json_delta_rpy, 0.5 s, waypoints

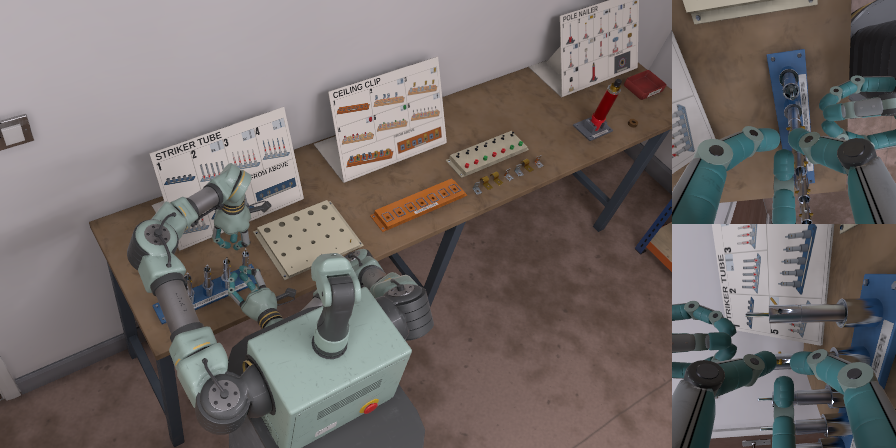R 471 -39 108, 100 0 -7, -6 50 -86, 15, tips 0 -16 146, 13 8 146, -13 8 146. L 532 -44 176, 0 0 -100, -92 -38 0, 10, tips 0 13 147, 11 -6 146, -11 -6 147. Base. Camera -476 455 1687, 48 -40 -78, -52 -85 11

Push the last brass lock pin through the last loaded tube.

{"right": {"position": {"x": -4.1, "y": -98.5, "z": -4.4}, "rotation": {"roll": -0.2, "pitch": 22.9, "yaw": 0.3}, "thumb": {"thumb_x": 0.0, "thumb_y": 0.9, "thumb_z": 0.8}, "index": {"index_x": 0.7, "index_y": 0.6, "index_z": 0.1}, "middle": {"middle_x": 0.4, "middle_y": 0.2, "middle_z": 0.6}}, "left": {"position": {"x": 0.5, "y": -28.9, "z": -4.2}, "thumb": {"thumb_x": 0.0, "thumb_y": 0.5, "thumb_z": 0.2}, "index": {"index_x": 0.2, "index_y": -0.2, "index_z": 0.1}, "middle": {"middle_x": -0.2, "middle_y": -0.2, "middle_z": 0.1}}}
